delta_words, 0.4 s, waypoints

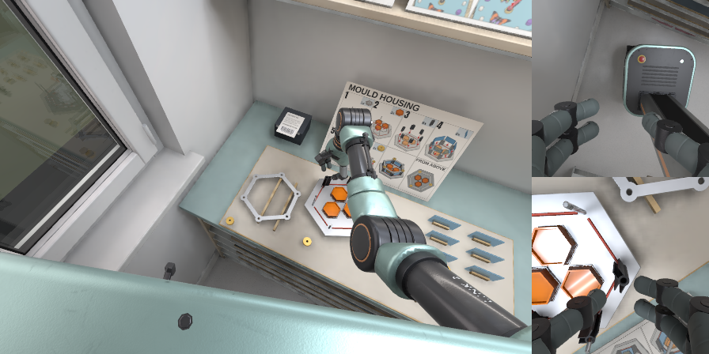R 214 703 445, -1 100 2, -49 -2 87, 24, tips 0 -21 146, 12 20 146, -12 20 146. L -225 719 47, 0 100 0, 99 0 -15, 38, tips 0 28 146, 12 -27 147, -12 -27 147. Base. Camera 826, 0 86 52, 100 0 0

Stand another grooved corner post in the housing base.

R up 10 tipaway 0 open 1t500500500i500500500m500500500 L right 1 tipaway 0 close 1t500500500i500500500m500500500 B500500500
